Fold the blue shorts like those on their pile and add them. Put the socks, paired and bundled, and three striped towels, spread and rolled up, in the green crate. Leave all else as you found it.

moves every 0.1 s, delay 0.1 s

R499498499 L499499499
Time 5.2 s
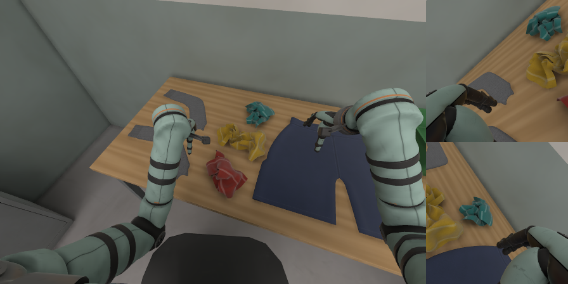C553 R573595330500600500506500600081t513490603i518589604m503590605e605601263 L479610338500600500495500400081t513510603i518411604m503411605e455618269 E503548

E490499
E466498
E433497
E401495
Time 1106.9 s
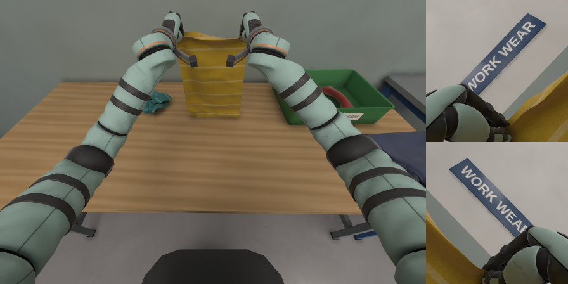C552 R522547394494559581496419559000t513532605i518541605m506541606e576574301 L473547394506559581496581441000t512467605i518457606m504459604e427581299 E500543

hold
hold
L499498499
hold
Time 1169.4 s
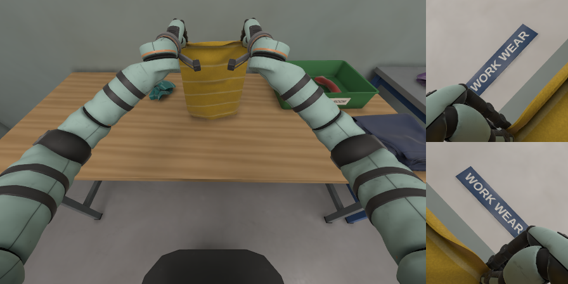C552 R524551395495562578496421562000t514532605i519543606m504545605e578573301 L475551395506562579495579439000t513470606i519458605m502459606e418571301 E500543

hold
hold
hold
hold
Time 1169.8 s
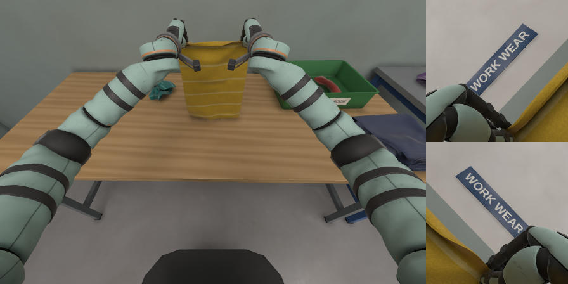C552 R524551395495562578496421562000t514532605i519543606m504545605e578573301 L475552395506562579495579439000t513470606i519458605m502459606e418571301 E500543

hold
hold
hold
hold
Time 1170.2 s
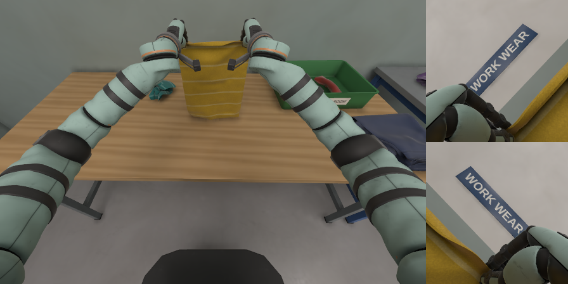C552 R524551395495562578496421562000t514532605i519543606m504545605e578573301 L475552395506562579495579439000t513470606i519458605m502459606e418571301 E500543

hold
R500499497 L500499497
R499501492 L499502492
R498505485499500500500 L498505486499500500500
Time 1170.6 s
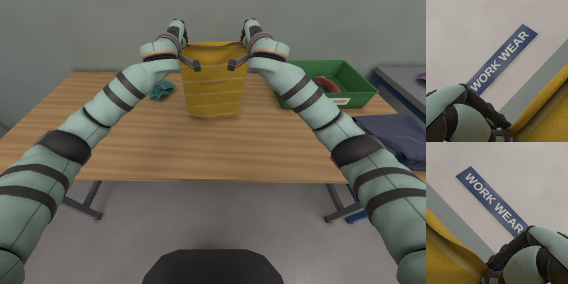C552 R524552394495562578496421562000t514532605i519543606m504545605e578574300 L475552394506562579495579439000t513470606i519458605m502459606e418571301 E500543

R497508478498500500500 L497508479498500500500
R497511473497500500500 L497511473497500501500
R498513472497500499500 L498513472497499501500
R499515472497500499500e506514491 L499514472496499500500e493514491
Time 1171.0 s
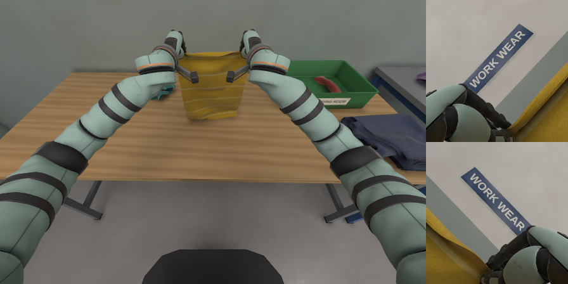C552 R522557385495564576496423564000t514532605i519543606m504545605e579579298 L474557385506564576495577436000t513470606i519458605m502459606e415576298 E500543

R499516473495500500500 L500516473495500500500e493512491
R500516473494500500500 L501516473494500501500
R500516474494500499500 L501516473494500501500
R500517474493500499500 L500517474494500501500
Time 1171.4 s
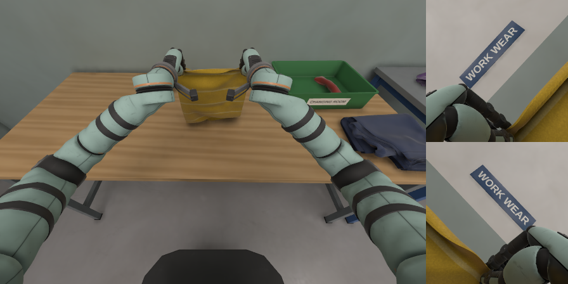C552 R522564373495570572496428569000t514532605i519543606m504545605e582586293 L474564373505570572495572431000t513470606i519458605m502459606e412583294 E500543

R500517474493500500500 L500518475493500500500
R500518475493500500500 L500518475493500500500e498513491
R500519476493500499500 L500518475493500501500e498512491
R500519476493500499500 L500519476492500501500e500513491
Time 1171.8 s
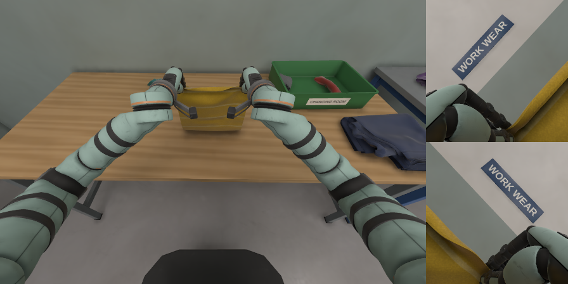C552 R522573362495576564495436576000t514532605i519543606m504545605e582594288 L474573362505576565494565424000t513470606i519458605m502459606e411589289 E500543

R500519477491500499500 L500519477491499501500e502513491
R500520478490501499500 L500520478490499501500
R500521479490501499500e495512491 L500521479490499501500
R499521479490500499500e495512491 L501521479490500501500
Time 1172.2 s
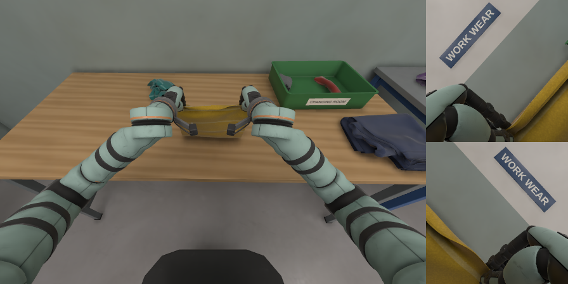C552 R522583352497584554495446584000t514531605i519543606m504545605e581600283 L474583352504584554494554416000t513470606i519458605m502459606e411596285 E500543

R500521480489501499500e494513489 L500522480490500501500
R500522480489501500500e493513488 L500522480489499500500
R499523479489500500500e494513487 L500522480489499501500
R500522480490500499500 L501522480490500501500
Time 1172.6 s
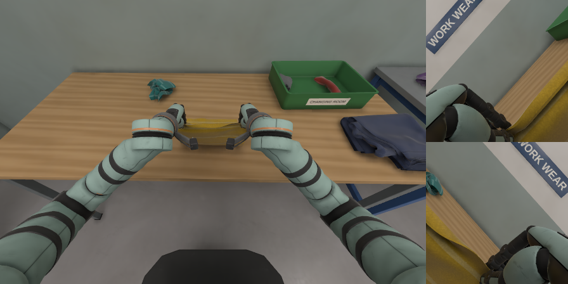C552 R522593343497592540495460592000t514531605i519543606m504545605e578606278 L474593343503592540495540409000t513470606i519458605m502459606e413602280 E500543

R500521480490501499500 L500522480490500501500
R500522479489501499500 L500522479489499501500
R500522479489501499500 L500521479489499501500
R500521479488501499500 L500521479488499501500e507511488
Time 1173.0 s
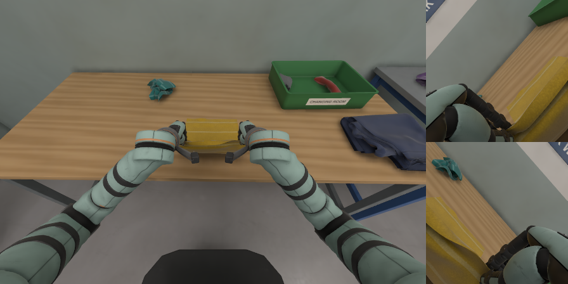C552 R522603335498596527495473596000t514531605i519543606m504545605e575612271 L474603335501596527495527404000t513470606i519458605m502459606e416608274 E500543

R500521479487500499500 L500521479487499501500e507511488
R500521479488500499500 L500521479488499500500
R500521479487501500500e488510485 L500521479487499501500
R500520479486501500500e491507489 L500520479486499501500
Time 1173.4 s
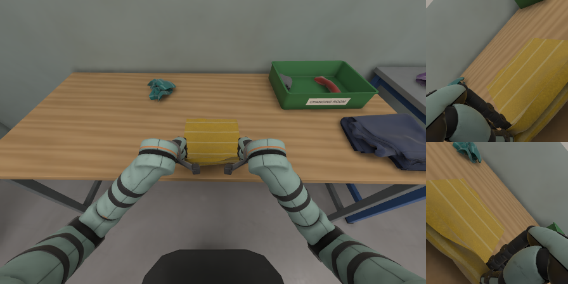C552 R522614324500600507496493600000t514532605i519543606m504545605e570618264 L474614324501600507496507400000t513470606i519458605m502459606e419613268 E500543

R500519482485501499500e493504494 L500518482485500501500
R500516485485500499500e492502497 L501516485485500501500
R500511490488500499500e492501499 L501511489488500500500
R500506493492500500500e494500500 L500507493492500500500
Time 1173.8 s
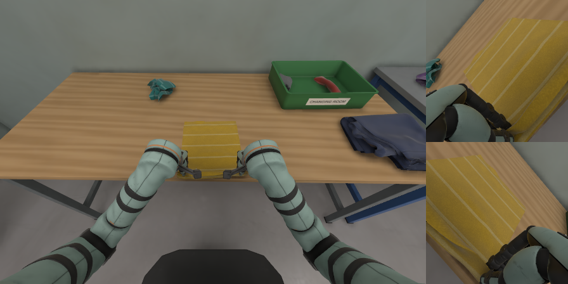C552 R522622316501599485497515599000t514532605i519543606m504545605e567620260 L474622316500599485496485401000t513470606i519458605m502459606e426618262 E500543

R500502496496500500500e497500501 L500502496496500501500
Re499500501 L500499498
hold
L500498499500500500500
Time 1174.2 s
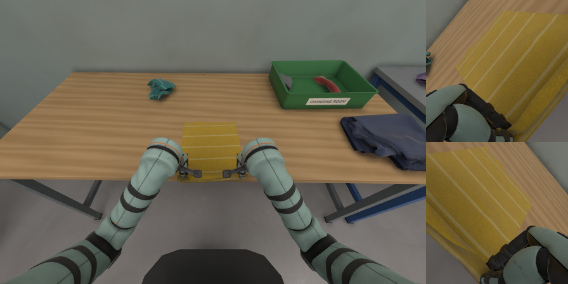C552 R522624315501598480497520598000t514532605i519543606m504545605e565620260 L474624315499598480496480402000t513470606i519458605m502459606e429620261 E500543

hold
R500498499499500500500 L500499499499500500500
R500499500496500500500e494499504 L500499500496500500500e501497505
R499499501493500500500e496496510 L499499501493500500500e502495510
R499500503489500500500e518484528 L500500503490500500500e497491517
